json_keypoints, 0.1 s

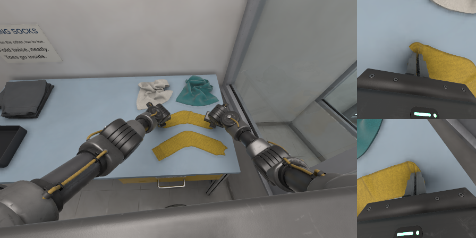R 612 -263 816, 36 -13 -92, -50 -86 -7, 2. L 647 49 816, 38 8 -92, 37 -93 7, 4. Base. Head -6 56. Camera 118 -7 1624, 56 -6 -83, -10 -99 0
{"right": {"points": [568.2, -246.7, 927.1, 617.3, -253.1, 817.2, 606.1, -272.5, 815.6]}, "left": {"points": [602.1, 39.0, 927.2, 651.8, 37.9, 817.3, 643.0, 60.0, 815.7]}, "base": [0.0, 0.0, 0.000], "head": [-0.104, 0.979]}

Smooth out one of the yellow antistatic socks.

{"right": {"points": [568.0, -249.3, 930.0, 617.5, -253.9, 820.2, 605.9, -274.3, 818.3]}, "left": {"points": [601.5, 42.1, 928.9, 651.2, 40.8, 819.2, 643.9, 59.3, 817.4]}, "base": [-0.1, 0.0, 0.000]}
